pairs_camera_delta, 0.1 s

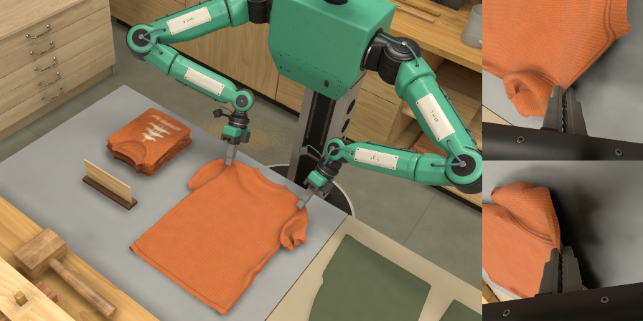R -38 4 1744, -21 95 21, 44 -10 89, 3. L 187 135 1641, -52 79 33, 44 -8 89, 3. Base. Camera 1304, 8 -69 -72

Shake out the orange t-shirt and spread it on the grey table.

R: position x=+10 y=+1 z=+22 rotation rx=+0.5 ry=+0.3 rz=+0.4 grip=-3 | L: position x=+8 y=+1 z=+21 rotation rx=+0.6 ry=+0.4 rz=-0.3 grip=+2 | base forward=+0 left=+0 turn_left=+0.0
